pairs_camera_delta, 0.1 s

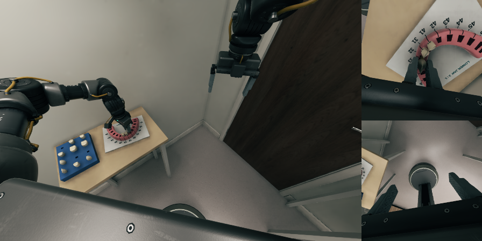R 166 -108 453, 0 64 77, 98 14 -11, 110. L -318 52 763, 0 64 77, -81 -45 37, 17. Base. Camera 702, 0 -64 -77

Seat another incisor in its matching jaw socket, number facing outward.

R: position x=+0 y=+0 z=+0 | L: position x=+0 y=+4 z=+5 grip=-3 | base forward=+0 left=+0 turn_left=+0.0
